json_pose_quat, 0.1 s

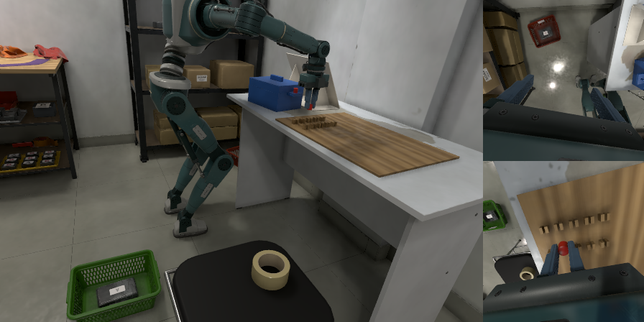R 360 -531 840, 1 0 -100, 100 7 1, 19. L 482 351 1108, 1 0 -100, -26 -97 0, 110. Base. Camera -375 -1453 1119, 40 81 -43, 91 -41 7
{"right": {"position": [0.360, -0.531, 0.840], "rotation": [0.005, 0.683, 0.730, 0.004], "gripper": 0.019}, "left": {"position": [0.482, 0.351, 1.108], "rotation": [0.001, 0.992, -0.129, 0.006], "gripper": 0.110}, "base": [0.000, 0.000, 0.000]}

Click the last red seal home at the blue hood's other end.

{"right": {"position": [0.360, -0.518, 0.899], "rotation": [0.003, 0.683, 0.730, 0.003], "gripper": 0.010}}
